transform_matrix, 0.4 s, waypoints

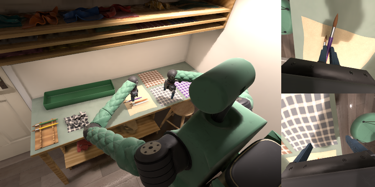R 647 -364 108, 0 1 -100, -100 9 0, 110. L 768 -59 72, 0 1 -100, 100 -9 0, 11. Base. Camera -78 426 1045, 61 -41 -68, -52 -85 4
right matrix: -0.094 -0.996 -0.004 0.647 -0.996 0.094 0.005 -0.364 -0.005 0.004 -1.000 0.108; gripper: 0.110
left matrix: 0.094 0.996 -0.004 0.768 0.996 -0.093 0.006 -0.059 0.005 -0.004 -1.000 0.072; gripper: 0.011
base: 0.000 0.000 0.000

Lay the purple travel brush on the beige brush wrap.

right matrix: -0.094 -0.996 -0.004 0.647 -0.996 0.094 0.006 -0.364 -0.005 0.004 -1.000 0.108
left matrix: 0.095 0.996 -0.001 0.761 0.996 -0.095 0.002 -0.124 0.002 -0.002 -1.000 0.048; gripper: 0.008
